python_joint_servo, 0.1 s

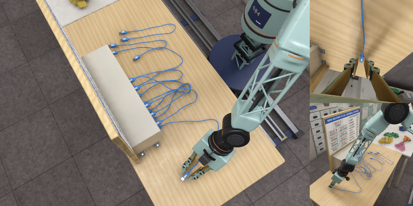R joints -33 57 97 79 -10 -62, 885 477 48, 49 11 -87, -22 98 0, 26. Torso joints 194. Camera 1017 463 1093, -15 -30 -94, -86 51 -2
arm.servo_j([-0.567, 0.989, 1.688, 1.383, -0.173, -1.080])
arm.gripper.move(0.026)
torso.move(0.194)

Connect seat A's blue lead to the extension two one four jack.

arm.servo_j([-0.570, 1.008, 1.678, 1.351, -0.179, -1.038])
